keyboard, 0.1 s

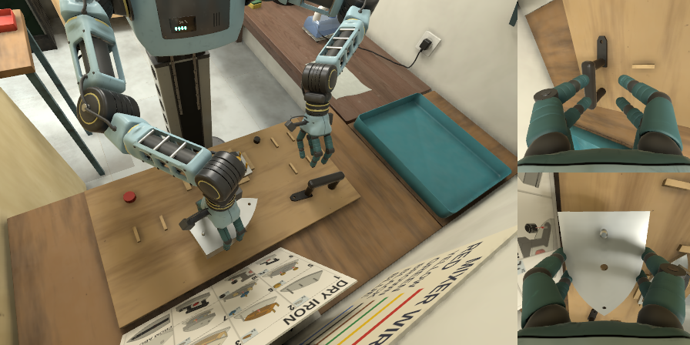R -19 604 235, 0 100 -1, -63 1 78, 93, tips 19 -54 131, 19 55 132, -19 54 132, -19 -54 132. L 232 574 441, 16 90 -41, -33 44 84, 38, tips 19 27 131, 19 -27 131, -19 -27 131, -19 27 131. Base. Camera 1507, 11 83 54, 99 -13 0

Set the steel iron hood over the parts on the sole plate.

R> a1 r5 w10 q8 x15 L> x1
